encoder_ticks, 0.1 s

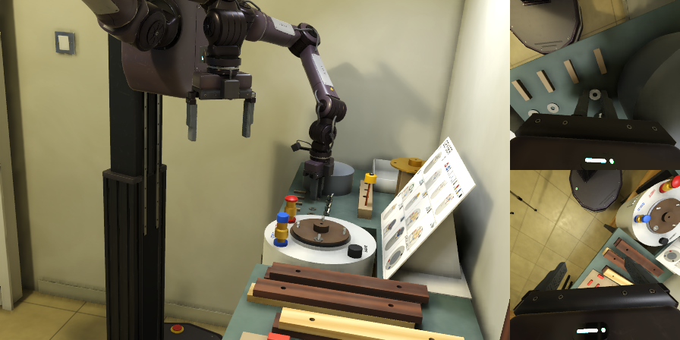R joints 161 66 -147 140 -80 24 -172, 323 -279 1158, 0 -1 -100, 58 82 -1, 110. L joints 66 68 -110 104 -50 -18 110, 343 332 832, 0 0 -100, 19 98 0, 20. Torso joints 854. Base. Camera 833 -1193 1430, -40 86 -31, 90 44 6
3880,2798,381,3636,1135,2316,88,110,2797,2821,794,3229,1483,1842,3302,20,854,0,0,2048

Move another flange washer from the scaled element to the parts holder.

3880,2798,381,3636,1135,2316,88,110,2796,2819,794,3227,1483,1843,3302,38,854,0,0,2048
